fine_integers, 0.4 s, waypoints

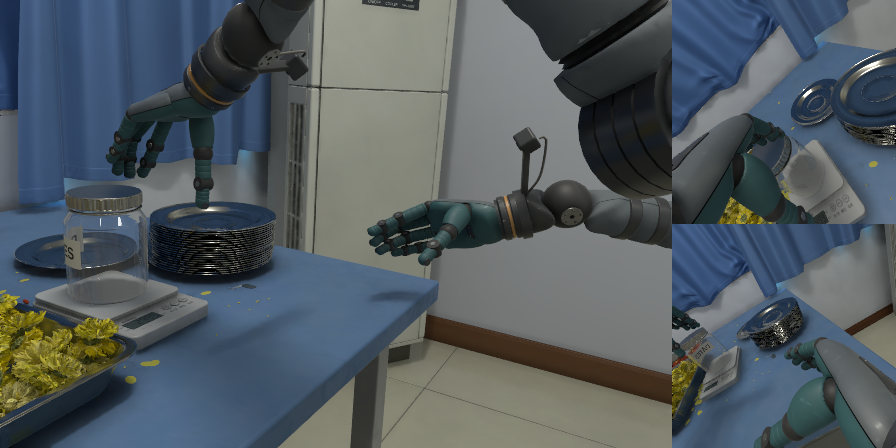R 436 212 99, -19 89 -42, 98 21 0, 96, tips 15 -12 123, 21 106 124, 4 107 125, -13 106 122, -28 105 102. L 471 507 177, 12 15 -98, -75 -63 -19, 96, tips 15 12 123, 21 -102 126, 4 -106 126, -13 -107 122, -27 -101 104. Camera -251 512 316, 93 -28 -25, -28 -96 5
43631,21178,9891,-13277,-16438,-8508,9600,1543,-1209,12304,2110,10612,12402,370,10658,12544,-1288,10648,12201,-2776,10452,10209,47130,50699,17726,-26720,12469,-724,9600,1547,1200,12258,2077,-10162,12550,448,-10558,12557,-1266,-10679,12172,-2745,-10116,10394

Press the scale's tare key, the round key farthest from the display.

43643,21115,9877,-13277,-16429,-8513,9600,1533,-1176,12267,2127,10691,12364,377,10634,12538,-1281,10643,12205,-2767,10468,10212,45707,44690,14752,-26621,7795,-1490,9600,1540,1202,12256,2092,-10571,12389,446,-10577,12554,-1255,-10631,12152,-2776,-10407,10249
